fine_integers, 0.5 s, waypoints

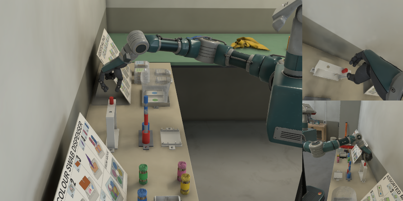R 717 -14 219, 1 0 -100, 99 17 1, 29, tips 15 25 124, 24 69 126, 7 69 125, -10 40 65, -21 39 59. Base. Camera 134 1177 854, 29 -84 -46, -94 -33 1
71650,-1394,21921,20247,23997,120,2858,1464,2512,12438,2360,6889,12575,652,6851,12502,-994,3992,6548,-2134,3892,5924,0,0,0

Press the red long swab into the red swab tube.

71747,-1242,17675,20365,23923,110,1961,1464,3012,12438,2360,6289,12575,652,6351,12502,-999,3985,6479,-2068,3911,5865,5,-4,1
